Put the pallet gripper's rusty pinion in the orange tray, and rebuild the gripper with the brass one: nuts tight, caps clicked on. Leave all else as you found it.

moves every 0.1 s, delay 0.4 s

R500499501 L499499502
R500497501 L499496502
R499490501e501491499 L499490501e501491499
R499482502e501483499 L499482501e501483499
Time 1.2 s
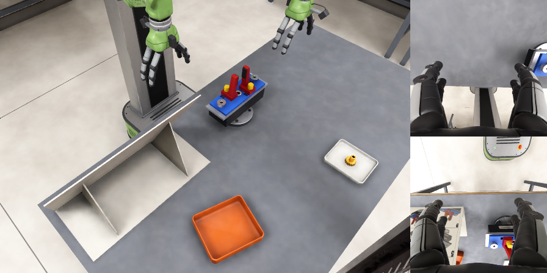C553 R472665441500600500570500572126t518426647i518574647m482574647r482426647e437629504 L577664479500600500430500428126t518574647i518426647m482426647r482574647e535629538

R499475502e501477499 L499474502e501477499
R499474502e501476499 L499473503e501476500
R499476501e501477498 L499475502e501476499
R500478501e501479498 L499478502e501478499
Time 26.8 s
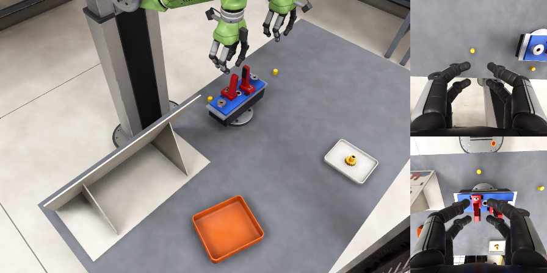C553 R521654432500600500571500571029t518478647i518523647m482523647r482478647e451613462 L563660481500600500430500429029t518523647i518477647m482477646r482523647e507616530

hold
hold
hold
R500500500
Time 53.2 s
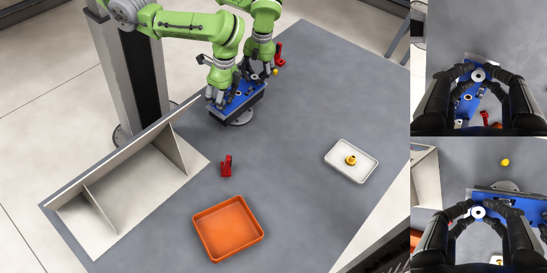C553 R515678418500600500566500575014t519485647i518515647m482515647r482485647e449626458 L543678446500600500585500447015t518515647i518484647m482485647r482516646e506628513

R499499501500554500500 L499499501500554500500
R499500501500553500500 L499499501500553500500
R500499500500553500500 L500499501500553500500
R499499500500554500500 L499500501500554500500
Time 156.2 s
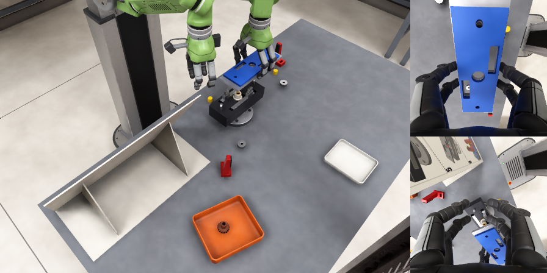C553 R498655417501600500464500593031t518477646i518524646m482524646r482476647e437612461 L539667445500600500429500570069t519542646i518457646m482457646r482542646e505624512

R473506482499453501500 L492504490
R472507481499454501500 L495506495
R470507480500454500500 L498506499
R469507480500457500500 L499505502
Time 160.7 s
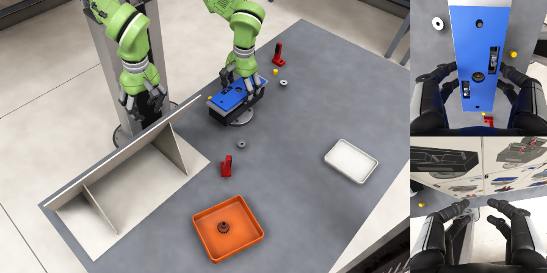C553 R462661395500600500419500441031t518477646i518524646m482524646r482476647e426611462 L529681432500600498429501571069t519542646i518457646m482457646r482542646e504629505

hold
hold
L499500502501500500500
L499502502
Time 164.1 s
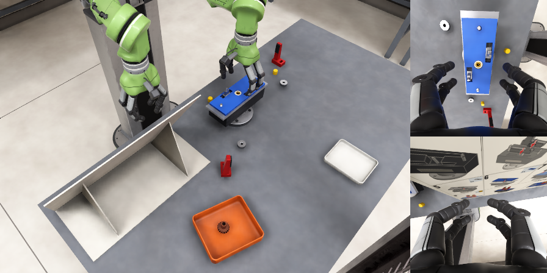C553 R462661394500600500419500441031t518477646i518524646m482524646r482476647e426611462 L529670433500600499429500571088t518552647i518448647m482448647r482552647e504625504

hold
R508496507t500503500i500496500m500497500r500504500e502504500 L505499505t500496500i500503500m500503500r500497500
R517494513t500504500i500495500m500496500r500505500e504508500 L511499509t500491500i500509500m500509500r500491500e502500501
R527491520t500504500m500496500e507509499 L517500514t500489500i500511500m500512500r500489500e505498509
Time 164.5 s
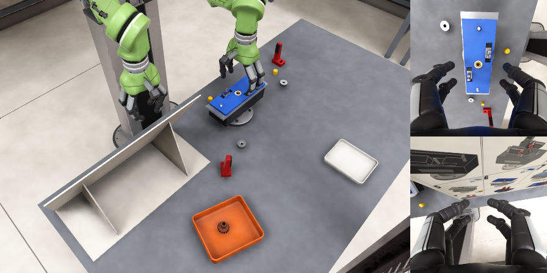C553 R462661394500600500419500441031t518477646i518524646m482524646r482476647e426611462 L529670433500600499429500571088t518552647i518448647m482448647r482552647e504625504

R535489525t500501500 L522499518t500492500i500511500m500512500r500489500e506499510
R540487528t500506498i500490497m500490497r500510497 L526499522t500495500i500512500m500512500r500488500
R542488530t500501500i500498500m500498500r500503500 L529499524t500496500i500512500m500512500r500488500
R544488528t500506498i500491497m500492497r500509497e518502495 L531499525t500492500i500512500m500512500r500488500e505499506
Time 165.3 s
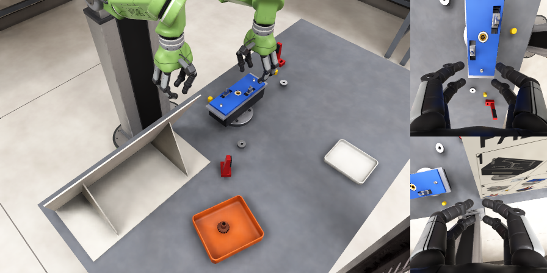C553 R485654409499600500419499441015t518483645i518515645m482516645r482486646e431612462 L544669444499600499429500571054t518538647i518468647m482468647r482532647e508626509

R540524483 L529511523t500495500
R537528478 L526517521501499499500t500494498i500510497m500510497r500490497
R535530477 L523522519t500498500i500501500m500501500r500499500
R531534479499500498500 L519526516
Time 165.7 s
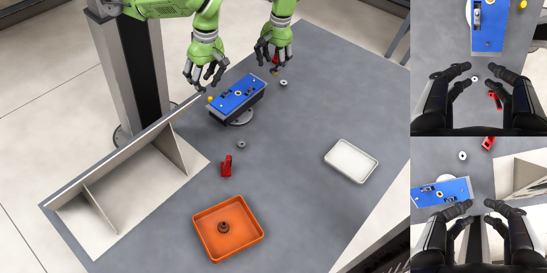C553 R504655413499600500419499441020t518482646i518518646m482518646r482482646e443613457 L557670454499600499429500571027t518522647i518479647m482480647r482520647e512625514

R527538481 L515528513t500501501i500496501r500504501
R521542485 L512528511
R515544489 L509525509
R509540493 L506520507
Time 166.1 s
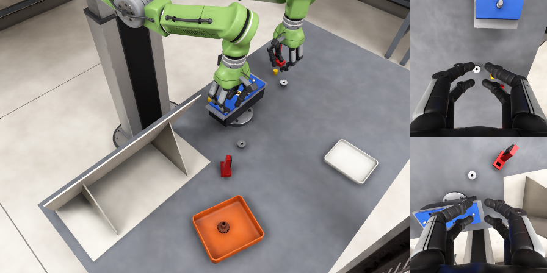C553 R521668404498600501419499441020t518482646i518518646m482518646r482481646e457616448 L569678462500600500429500570018t518518646i518484646m482484646r482516646e515628517

R505532495 L504515505
R503522496 L503510504
R501515498 L502507503
R499507499
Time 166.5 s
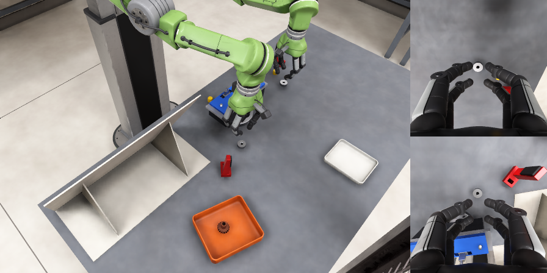C553 R530686399498600501419499441021t518482646i518518646m482518646r482481646e466617442 L574690466500600500429500570021t518519647i518481647m482482647r482519647e517631518

hold
hold
R498500500
hold
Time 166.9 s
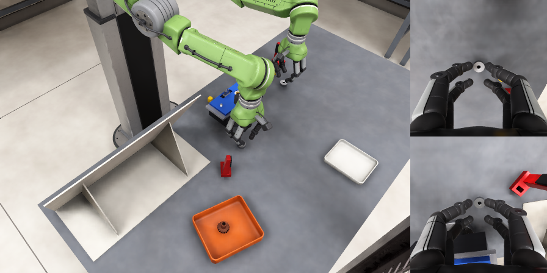C553 R532694397499600500419500441020t518482646i518518646m482518646r482481646e469618440 L576695467500600500429500570021t518519647i518481647m482482647r482519647e517632519

hold
hold
hold
hold
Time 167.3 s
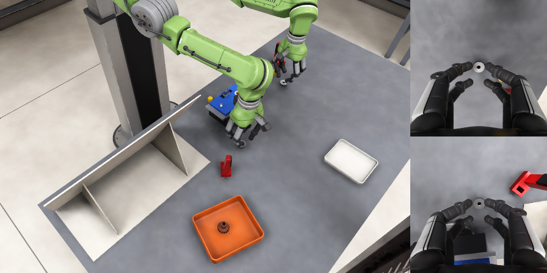C553 R531695397500600500419500441020t518482646i518518646m482518646r482481646e468618441 L576695467500600500429500570021t518519647i518481647m482482647r482519647e517633519

R498499500 L498499500
hold
R498499500
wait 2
R499506500 L499506500
R499513500 L499513501
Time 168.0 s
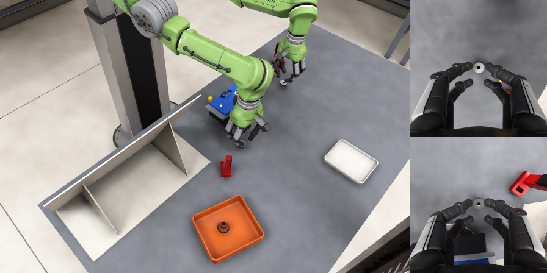C553 R531695397500600500419500441020t518482646i518518646m482518646r482481646e468618440 L575695467500600500429500570021t518519647i518481647m482482647r482519647e517633519

R498516500 L499516501
R499515500 L499515501
R499512501 L499512501
R499508501 L499508501
L499504501
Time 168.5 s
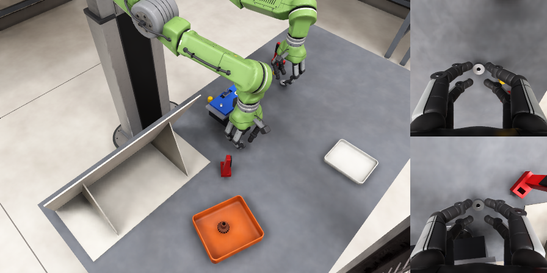C553 R531698397500600500419500441020t518482646i518518646m482518646r482481646e469618440 L575697467500600500429500570021t518519647i518481647m482482647r482519647e517633519

hold
hold
hold
L499499500
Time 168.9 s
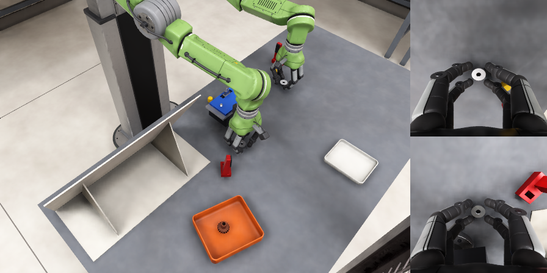C553 R531703397500600500419500441020t518482646i518518646m482518646r482481646e470618439 L575703467500600500429500570021t518519647i518481647m482482647r482519647e518634519

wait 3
Rt500504500i500495500m500496500r500504500 Lt500495500i500505500m500505500r500495500
hold
Rt500504500i500495500m500496500r500504500 Lt500494500i500505500m500506500r500495500
Rt500504500i500495500m500496500r500504500 Lt500495500i500505500m500506500r500494500
Rt500504500i500495500m500496500r500504500 Lt500495500i500505500m500506500r500494500
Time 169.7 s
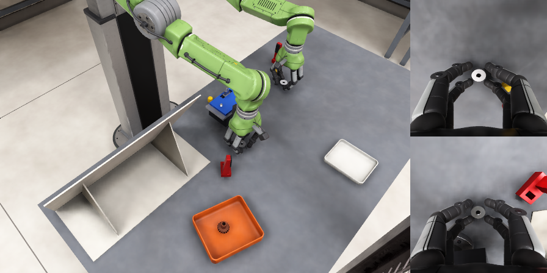C553 R531704396500600500419500441020t518482646i518518646m482518646r482481646e470618439 L575704467500600500429500570021t518519647i518481647m482482647r482519647e518634519

Rt500504500i500495500m500496500r500504500 Lt500495500i500505500m500506500r500494500
Rt500504500i500495500m500496500r500504500 Lt500494500i500506500m500506500r500494500
Rt500504500i500495500m500496500r500504500 Li500506500r500495500
Rt500504500i500496500m500495500r500504500 Lt500496499i500505498m500506498r500495498
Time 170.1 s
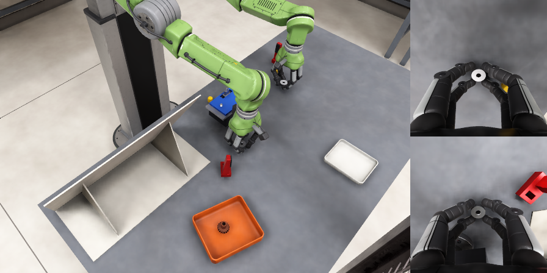C553 R531704397500600500419500441010t518487646i518513647m482514646r482486646e470618439 L575704467500600500429500570009t518512647i518487647m482488647r482513647e518634519

Rt500504500m500495500r500505500 Lt500493496i500510495m500511495r500489495
Rt500502500i500498499m500497500r500503500 Lt500493497i500509496m500510496r500490496
Rt500505498i500492497m500494497r500507497 Lt500493497i500510496m500511495r500489495
Rt500507497i500490496m500491496r500509496
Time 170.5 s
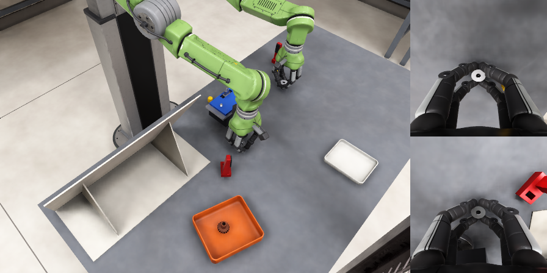C553 R531704396500600500419500441000t518492646i518507647m482510647r482490647e470618439 L575703467500600500429500570000t518507648i518492648m482493648r482507648e518634519

Rt500505498i500491497m500493497r500507497 Li500508497m500507497r500493497
Rt500505498 Lt499497499i500505498m500504498r500496498
hold
Ri500492496
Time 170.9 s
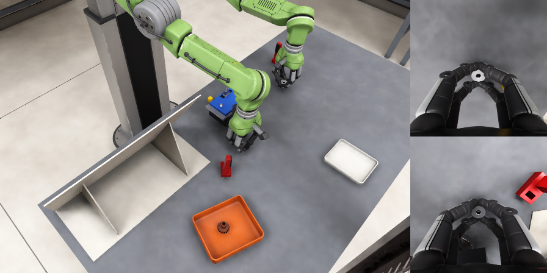C553 R531703397500600500419500441000t518493647i518507647m482507647r482492647e470618439 L575704467500600500429500570000t519504646i518494646m482497646r482503646e518634519

hold
hold
R499493501500499500500t500506497i500491496m500493497r500507497 L499492501
R499486501500498500500 L499483501500498500500
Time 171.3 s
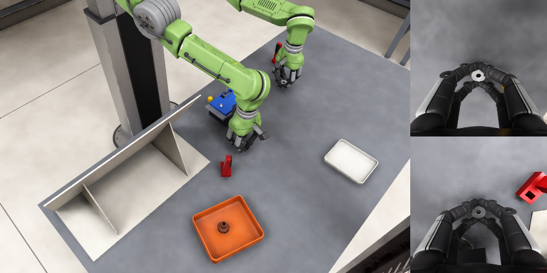C553 R531703396500600500419500441000t518493647i518506648m482506646r482493647e470618439 L575704467500600500429500570000t519504647i518494647m482497646r482504646e518634519

R499477501500496500500 L499472500500496500500
R498471501500494500500 L499463500500494500500
R498462500500491500500i500490496m500492497r500508497 L498455500500491500500
R498456501500488500500t500505498 L498450500500489500500i500506498m500505498r500494498
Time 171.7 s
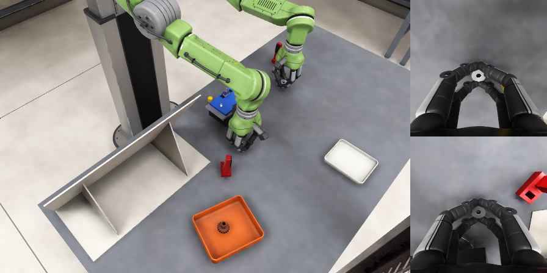C553 R531703397500600500420500441000t518493647i518506647m482506646r482493646e470618439 L575703467500600500429500570000t519504647i518494647m482497646r482504646e517634519

R498456502500487500500i500493497m500493497r500508497 L493455497501489501500t499495498i500507497
R495461505500487501500 L487465492501489501500m500506497r500494497
R490470511500488501500 L476479484501489501500t499496498i500506497m500505497
R485479519501489501500 L465488477500488500500m500505498r500495498
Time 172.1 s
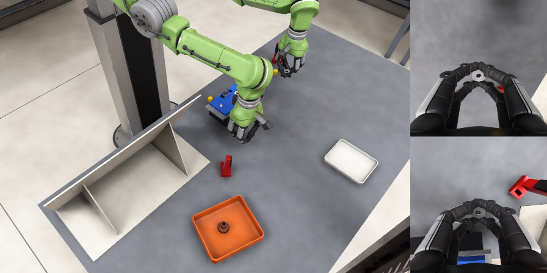C553 R531691397500600500425500434000t519496646i518502646m482505646r482494646e468618441 L575688467501600499423501563000t519504647i518494647m482497646r482504646e517632519

R478489527501488501500 L458495474500487500500
R473496532500487501500 L455498473500487500500e486501490
R473500532500489501500 L457499473500488501500e488500489
R478501528501492501500 L462499476500491501500r500494497e490501490
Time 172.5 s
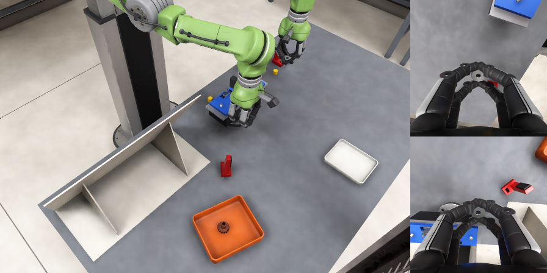C553 R529675399501600499439500421000t519496646i518502646m482505646r482494646e465615443 L570673464500600500413500550000t519504647i518494647m482497646r482504646e516628517

R484505520501494501500 L471503482500494500500i500507497m500506497e492503492
R490507514501496501500 L481506488499496500500e494503495
R495508507 L490508494499497501500t500495498r500494497
R498507503500499500500 L496507498t500496499i500506498m500505498r500495498
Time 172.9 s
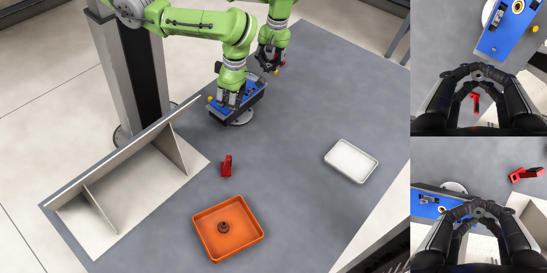C553 R520672411501600499453499412000t519496646i518502646m482505646r482494646e454619453 L552672452500600500406500533000t519504646i518494646m482497646r482504646e510629514

R499504502500499500500 L499504500i500505498m500504498r500496498
Lt499498499m500503499r500497499
Li500504499m500502499
Lr500497499
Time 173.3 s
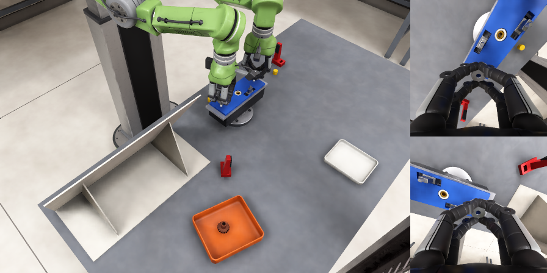C553 R515674417500600500459500409000t519496646i518502646m482505646r482494646e449622457 L543674446500600500403500526000t519504646i518494646m482497646r482504646e507630512

hold
hold
R499501500 L500501501
R499503500 L500503502
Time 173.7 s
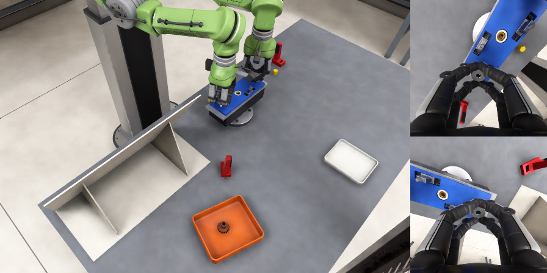C553 R515676418500600500460500408000t519496646i518502646m482505646r482494646e449622457 L543676446500600500403500526000t519504647i518494647m482497646r482504646e507631512

R499504500 L499503502
R500503501 L499503502
hold
Rm500493497
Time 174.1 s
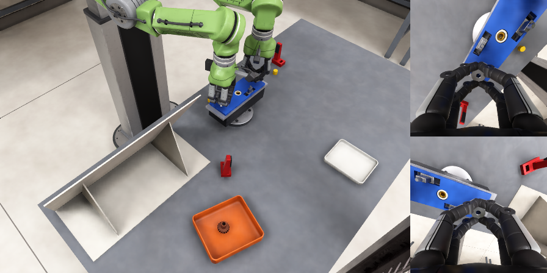C553 R515676417500600500460500408000t519496646i518502646m482505646r482494646e449622457 L543676446500600500403500526000t519504647i518494647m482497646r482504646e507631512

Lt499497498i500506497m500504498r500496498
Lt499496498r500495498
Li500507496m500506497r500494497
Lt499495498i500508496m500507497r500493497
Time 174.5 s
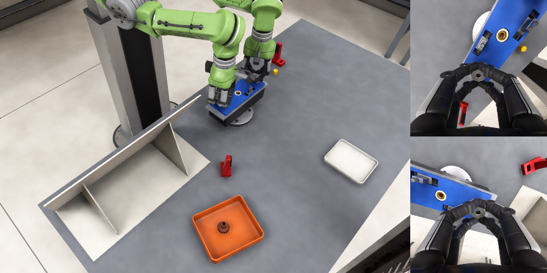C553 R515677417500600500460500408000t519496646i518502646m482505646r482494646e449623457 L543677446500600500403500526000t519504647i518494647m482496646r482504646e507631513

Rt499503498i500494497m500494497r500507497
Rt499503499i500495498m500495498r500506498 Li500509497r500493497
R499500500500504500500i500494497m500494497r500507497 L500500501500503500500t499494497i500510496m500508496r500492496
R499500500500522500500t499505498i500493496m500493496r500508496 L500500501500522500500r500491496
R499500501500542500500t499506497i500491495m500491496r500510495 L499500501500543500500t499492497i500512495m500512495r500488495
R500500501500552500500t499507496i500490495m500490495r500510495 L499500501500552500500i500512494
R500500501500554500500t499508496m500489495r500511495 L499500501500554500500
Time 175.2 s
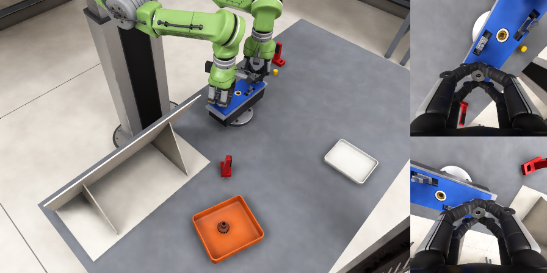C553 R515677417500600500459500409000t519496646i518502646m482505646r482494647e449623457 L543677446500600500403500526000t519504646i518494647m482497646r482503646e507631513

R500500500500555500500 L499500501500555500500
R500500500500555500500 L499500501500555500500
R499499500499554500500 L499500501500554500500
R499499500499554500500 L499500501500554500500e500492501
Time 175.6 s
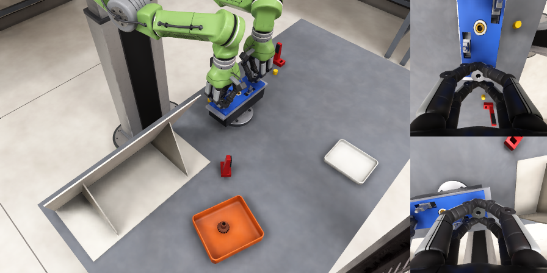C553 R515677418500600500414500448000t519496646i518502646m482505646r482495646e449625457 L543677446500600500435500576000t519502646i518494647m482498646r482504647e507630513

R500500500500555500500 L499500501500555500500
R499500500500555500500 L499500501500555500500
R499499500500554500500 L499500501500554500500
R499499500500554500500 L499500501500554500500
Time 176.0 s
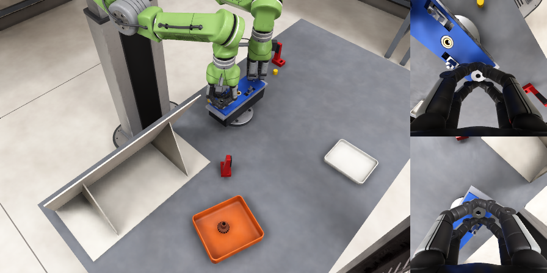C553 R515677418500600500403500526000t519496646i518503646m482505646r482496646e449627457 L543677446500600500510500599000t519502646i518494647m482498647r482503647e506628513

R499499500500554500500 L499500502500554500500
R499500500500554500500 L499499502500554500500e500489500
R499499500500554500500 L499500502501554500500
R499499500500555500500 L499500502500554500500
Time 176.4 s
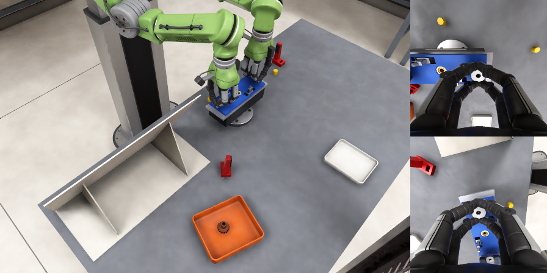C553 R515677418500600500452500587000t519496646i518503646m482505646r482496646e449630456 L543677446500600500579500561000t519502646i518494647m482498646r482504647e506625514

R499499500500555500500 L499499502500554500500
R499499500500554500500 L500499502500555499500
R499499500500554500500 L500500502500555499500
R499499500500554500500 L500499502500554500500
